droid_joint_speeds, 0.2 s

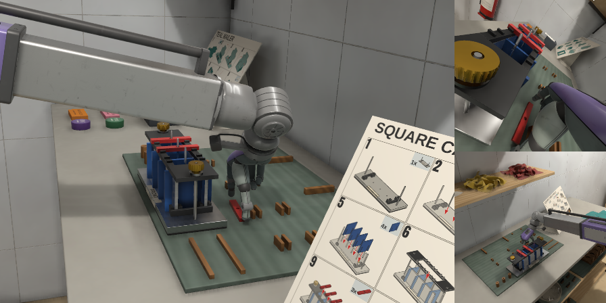R joints 10 78 260 36 -79 -95, 771 -19 830, -1 -3 -100, 22 97 -3, 61, tips 15 -8 122, 15 101 119, 7 36 86, -9 31 78, -18 32 70. Torso joints 690. Base. Camera 343 -800 1229, 43 84 -32, 90 -44 4

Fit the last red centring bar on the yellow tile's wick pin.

[0.00, -0.05, 0.008, 0.01, 0.04, -0.03, 0.34, 0.000, 0.000, 0.000, 0.000, 0.000, 0.000, 0.000, 0.000, 0.000, 0.000, 0.000, 0.000, 0.000, 0.000, 0.000, 0.000, 0.000, 0.000, 0.00]
